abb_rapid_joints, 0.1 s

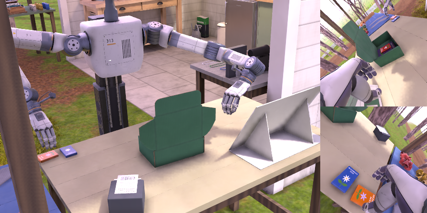R joints 17 110 -63 123 39 -9 52, 356 -448 82, 0 1 -100, 98 21 0, 74, tips 15 2 124, 21 91 126, 4 92 126, -13 92 121, -27 93 108. L joints 68 45 -59 53 113 -82 -80, 635 321 155, 3 -14 -99, -16 98 -14, 36, tips 15 -22 124, 21 -72 125, 4 -73 125, -13 -73 122, -27 -75 109. Torso joints 716. Base. Camera 1935 -630 880, -83 39 -40, 44 90 -5
T_ROB_R: MoveAbsJ [17.5,109.6,-62.8,123.1,38.9,-8.9,51.6], vmax, fine, tool0;
T_ROB_R: g_MoveTo 74.3;
T_ROB_R: Set_thumb [15.3,2.2,124.4];
T_ROB_R: Set_index [21.0,91.2,125.6];
T_ROB_R: Set_middle [4.5,91.8,125.5];
T_ROB_R: Set_ring [-12.5,91.9,121.2];
T_ROB_R: Set_little [-27.3,93.4,107.7];
T_ROB_L: MoveAbsJ [67.6,44.9,-59.0,52.8,112.9,-82.3,-79.6], vmax, fine, tool0;
T_ROB_L: g_MoveTo 35.8;
T_ROB_L: Set_thumb [14.8,-21.5,124.3];
T_ROB_L: Set_index [21.0,-71.9,125.4];
T_ROB_L: Set_middle [3.5,-72.8,125.4];
T_ROB_L: Set_ring [-12.8,-72.9,121.9];
T_ROB_L: Set_little [-27.4,-74.5,109.4];
Set_torso [715.5];
Set_base [0.0,0.0,0.0];

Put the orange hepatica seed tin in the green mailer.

T_ROB_R: MoveAbsJ [17.6,110.3,-64.4,121.7,38.4,-6.7,51.5], vmax, fine, tool0;
T_ROB_R: g_MoveTo 74.2;
T_ROB_R: Set_thumb [15.2,2.5,124.4];
T_ROB_R: Set_index [21.0,90.9,125.5];
T_ROB_R: Set_middle [4.5,91.2,125.5];
T_ROB_R: Set_ring [-12.5,91.3,121.1];
T_ROB_R: Set_little [-27.3,93.6,107.7];
T_ROB_L: MoveAbsJ [67.7,44.8,-59.0,52.6,112.9,-82.4,-79.7], vmax, fine, tool0;
T_ROB_L: g_MoveTo 35.2;
T_ROB_L: Set_thumb [14.2,-21.2,124.3];
T_ROB_L: Set_index [21.1,-71.3,125.5];
T_ROB_L: Set_ring [-12.8,-72.8,121.9];
T_ROB_L: Set_little [-27.3,-74.7,109.4];
Set_base [0.0,-0.1,0.0];
